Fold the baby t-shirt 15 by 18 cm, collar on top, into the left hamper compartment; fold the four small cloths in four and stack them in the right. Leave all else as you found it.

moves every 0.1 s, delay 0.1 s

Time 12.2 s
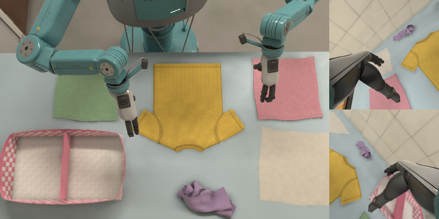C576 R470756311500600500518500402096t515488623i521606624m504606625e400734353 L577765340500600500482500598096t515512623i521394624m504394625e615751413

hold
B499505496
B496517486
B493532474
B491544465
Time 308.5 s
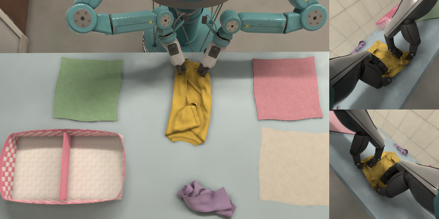C576 R512808373517599497524493403009t516537622i521559624m504562624e429740385 L533808372483599499534507594008t516462622i521441623m504437624e624764401

hold
Rt502518492i500488495 Li500512496
R500502501t502519492i500487495m500494499 Lt502482492i499514495m501506499
Rt502520491i499486494m500493498 L500503500i499515494m501507498
R500503500i499485494 Lt502481491i499516494m500508498
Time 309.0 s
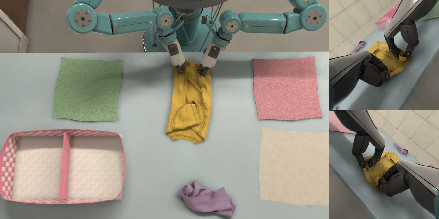C576 R512808373517598497524493403000t517542621i521557623m504557623e429740385 L533809371483599499534507594000t516458621i520443623m505443623e624764401

Rt502521491i499484494m501492498 Lt502480491
hold
Rt502521490 L501503501t502479490i499517493m501507497
Rt501523489i498482493m500492497 Lt502478490m501508497
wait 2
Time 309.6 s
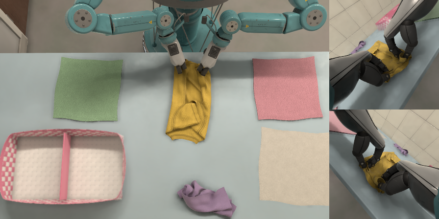C576 R512808373517598497524493403000t518542622i523556625m504555623e429740385 L533808371483598499534507594000t517458622i521443624m504444623e624764401

R499503501t501524488i497482492m501492497 Lt502477489i498518493
Lm500508497
Li499518492
Li501518492m501508497
Rt502525488 Lt504476489i502519492m501508497
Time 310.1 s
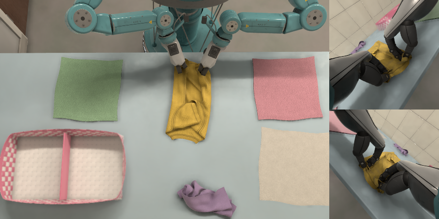C576 R512808373517598497524493403000t517542622i526553624m505554623e429740385 L533808372483598499534507594000t514459622i517444624m504445624e624764401

Ri494485493 L501503500
Lt504475488
Rm500492497
Ri495483492 Lm500508496
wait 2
Rt502525488
R499502500m501492497 L501502501
R499498500 L501498500
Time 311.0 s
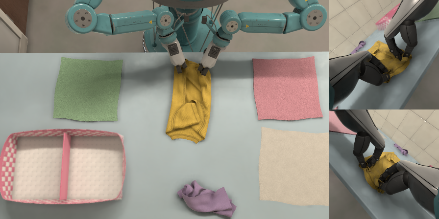C576 R512808373517598497524493403000t517543623i525553625m504554624e429740385 L533808372483598499534507594000t515459623i519444625m503446624e624764401

R499493499i494483492m501491496 L501493498
R499487497502500500500 L501487497501501499500
R499483496502500501500 L502482496502501499500i500519491m501507497
R499481496502500501500t502525487 L502480495502501499500
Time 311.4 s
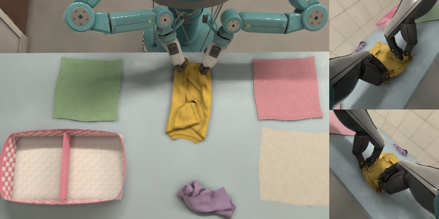C576 R512803372516599499524495403000t517544623i528551624m505553624e428736385 L534803371484599501535505594000t516458623i521444625m504448623e624761399

R499483496e498485499 L501482496
R499486497501500500500e499486499 L501486497501501500500t502475488
R499491498i492486493 L500491498501501500500t502475488i494518492
hold
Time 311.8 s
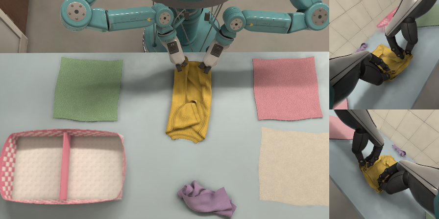C576 R511797371516599500524497403000t516544622i526552624m505553624e427731385 L534797369484599502536503593000t517457622i526446625m504449623e624758397

Ri493485493 Lm501506497
R500500500t504524488i496483492 Lt502475487
Ri497482491m500491496
Ri499481491
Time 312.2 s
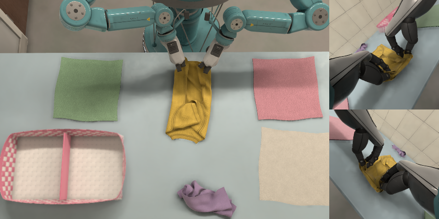C576 R511797371516599500524497403000t514544622i522553625m505553624e427730385 L534797369484599502536503593000t517457623i527447625m504449623e624758397

hold
hold
hold
R500495497501501500500 L500494496501500500500
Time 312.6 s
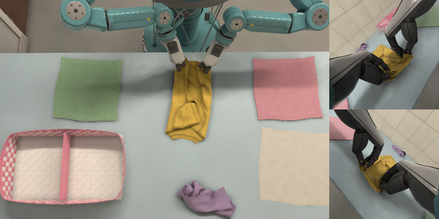C576 R511797371516599500524497403000t513544622i521553625m504553624e427730385 L534797369484599502536503593000t517457623i527447625m504449623e624758397

R500489492502501501500 L500488492502501499500
R500482486504500501500 L500481486503501499500
R500477482505500501500 L500476481504501498500e497479486
R500476480504501501500 L500475478505502498500
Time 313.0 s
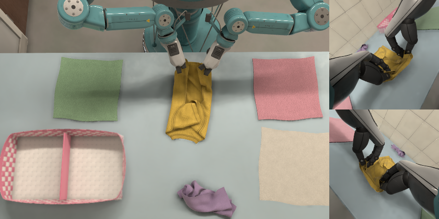C576 R511790366515599505523502403000t513544622i521553625m504553624e427724385 L534790364486599507537499593000t517457623i527447625m504449623e623752393

R499479479504501501500 L500477476504502499500
R499483477504501501500 L500482476504502499500
R499486475503501501500t505525488e503486499 L499485474503502499500
R498489474503501501500e503488499 L498488472502501499500
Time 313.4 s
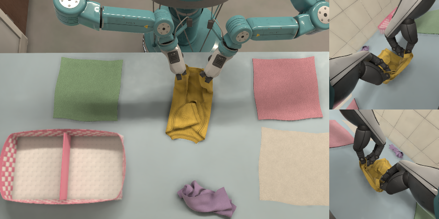C576 R511783358514599510522507403000t513544622i521553625m504553624e427719385 L534782355488598513540493592000t517457623i527447625m504449623e621746389

R498491473e503493499 L498489470502501499500
R497493471501501500500e503496499 L497492470502502499500
R497496471501501500500 L497495469
R497499471501501500500 L497499468500501500500
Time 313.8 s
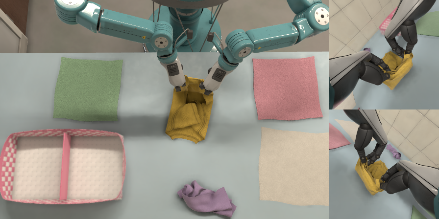C576 R510779344513598513520511403000t513544623i521554625m504553625e429715384 L533778341490598516542489590000t517457623i527447625m504449623e614742384

R497503471 L497503468500501500500
R497506470499501500500 L498506468499502500500
R497508470 L497508468499502500500
R497509471 L497510469
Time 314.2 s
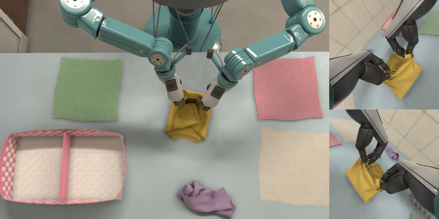C576 R508781332513598513519511402000t513544623i521554625m504553625e433718382 L532780327490598517544489589000t517457623i527447625m504449623e607741381

R496511473500501500500e511506495 L497511471499501500500
R497513475e511506496 L497513473499502500500
R497514477499501500500 L497516475499502500500
R497517479498500500500 L497519477498501501500
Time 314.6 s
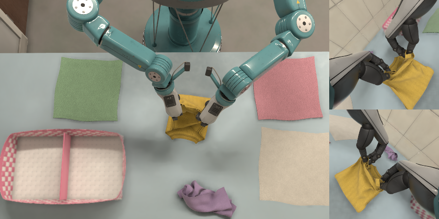C576 R507786322513598514519511402000t513544623i521554625m504553625e436720381 L530785316491598517546489588000t517457623i527447625m504449623e601742379

R497519480497500499500 L498520478498501501500
R498519482 L498520481498501501500
R498518485498500500500 L498519484497501501500
R499517488497500500500 L499518487
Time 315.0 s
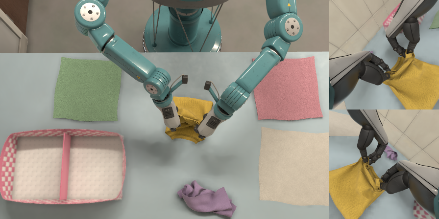C576 R506794314514598511519509402000t513544623i521554625m504553625e440726379 L529793307490598515548492587000t517457623i527447625m504449623e592744378

R499517490 L499517490498500501500
R499516492498500499500 L499517492498500501500
R499514494498500499500 L500516493498500501500
R499511495498500500500 L499512494498500500500
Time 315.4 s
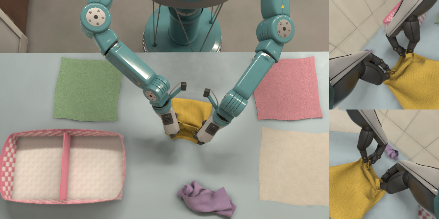C576 R505801309515599508519505402000t513544623i521554625m504553625e444732379 L529801303488599512548495587000t517457623i527447625m504449623e585747378

R499508497 L499508496498500500500
R500505499499501500500
R500502500
R500500500
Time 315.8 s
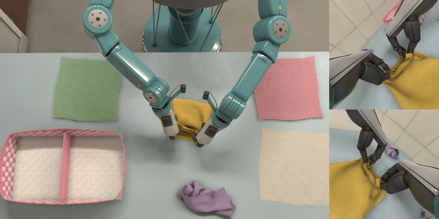C576 R505804308515599506518504402000t513544623i521554625m504553625e444734379 L528803302488599510549497587000t517457623i527447625m504449623e584748378

L501501500
hold
L500500500
hold
R500498501 L500498501
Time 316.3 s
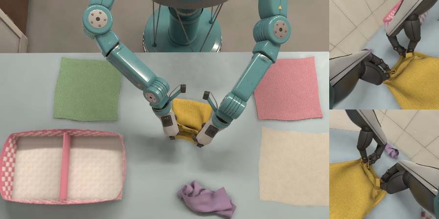C576 R505803308515599506518504402000t513544623i521554625m504553625e444734379 L529803302488599510548497587000t517457623i527447625m504449623e584748378

R501494503500499500500e498493499 L500494503501500500500
R501489505501499500500 L501489506
R502484508 L501484509e517493499
R502481510 L502482511501500499500e518492499
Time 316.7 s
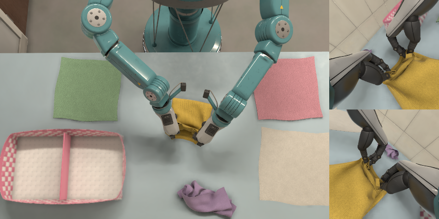C576 R506801310514599507519504402000t513544623i521554625m504553625e443731379 L529801303488599511548496587000t517457623i527447625m504449623e587747378

R502482512501500500500 L502482512
R502486512502499500500 L501486513502500500500
R503488513 L501489513502500500500
R503491515502500501500 L502491514502500499500
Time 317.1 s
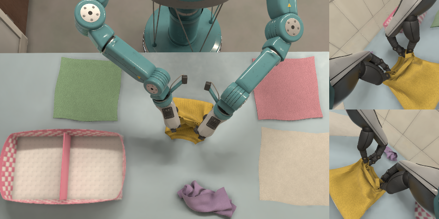C576 R506794314515599508519505402000t513544623i521554625m504553625e440727379 L529794308489599512548495587000t517457623i527447625m504449623e594745378

R502492515 L503492515
R502494513502500500500 L502493514502500499500
R501496510502500500500 L502496511
R500499505502500500500 L500499505
